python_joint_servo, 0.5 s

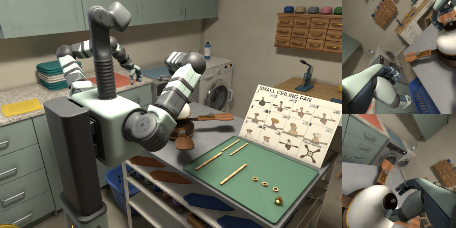R joints 128 0 68 84 51 -7 -26, 529 103 227, 2 2 -100, 87 48 3, 48, tips 13 8 104, 20 70 105, 6 69 105, -8 33 55. L joints 170 62 44 123 79 -9 -28, 426 332 282, 0 0 -100, -99 -17 0, 48, tips 13 -9 104, 17 -70 106, 4 -70 105, -10 -71 103. Torso joints 726. Base. Camera -389 -785 712, 63 65 -42, 71 -70 -1
right.servo_j([2.242, -0.003, 1.193, 1.470, 0.883, -0.124, -0.457])
right.gripper.move(0.048)
right.move_thumb(0.013, 0.008, 0.104)
right.move_index(0.020, 0.070, 0.105)
right.move_middle(0.006, 0.069, 0.105)
right.move_ring(-0.008, 0.033, 0.055)
left.servo_j([2.968, 1.079, 0.762, 2.148, 1.373, -0.152, -0.491])
left.gripper.move(0.048)
left.move_thumb(0.013, -0.009, 0.104)
left.move_index(0.017, -0.070, 0.106)
left.move_middle(0.004, -0.070, 0.105)
left.move_ring(-0.010, -0.071, 0.103)
torso.move(0.726)
base.move(0.000, 0.000, 0.000)

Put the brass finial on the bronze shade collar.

right.servo_j([2.289, -0.011, 1.207, 1.425, 0.905, -0.195, -0.472])
right.gripper.move(0.049)
right.move_thumb(0.013, 0.009, 0.104)
right.move_index(0.020, 0.069, 0.105)
right.move_middle(0.005, 0.069, 0.105)
left.servo_j([2.966, 1.078, 0.761, 2.147, 1.372, -0.152, -0.491])
left.move_index(0.018, -0.070, 0.105)
left.move_middle(0.003, -0.070, 0.106)
